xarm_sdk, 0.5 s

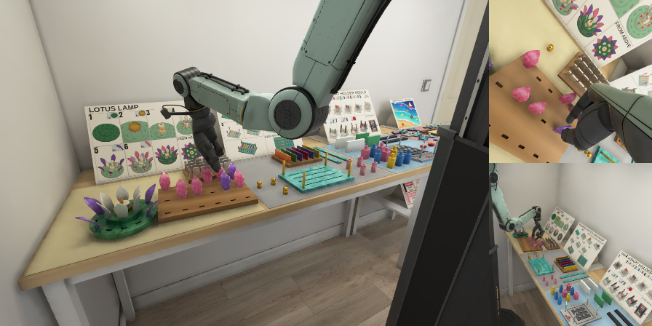R 469 -208 91, -54 29 -79, 41 -73 -55, 4, tips 20 40 149, 21 73 150, 8 52 89, -14 49 79. Base. Camera 209 425 357, 24 -90 -36, -97 -25 -2
arm.set_servo_cartesian([469.4, -208.1, 90.6, -145.2, 15.9, 40.1])
arm.set_gripper_position(30)
arm.move_thumb(19.6, 39.6, 148.7)
arm.move_index(21.0, 73.0, 150.4)
arm.move_middle(8.0, 52.4, 89.3)
arm.move_ring(-13.5, 48.9, 79.2)
base.move(0.0, 0.0, 0.0)

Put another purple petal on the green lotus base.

arm.set_servo_cartesian([457.3, -217.0, 77.0, -145.6, 16.5, 36.1])
arm.move_thumb(19.5, 39.6, 148.7)
arm.move_index(21.0, 72.7, 150.3)
arm.move_middle(8.0, 52.4, 89.0)
arm.move_ring(-13.5, 48.9, 78.8)
base.move(0.1, 0.0, 0.0)
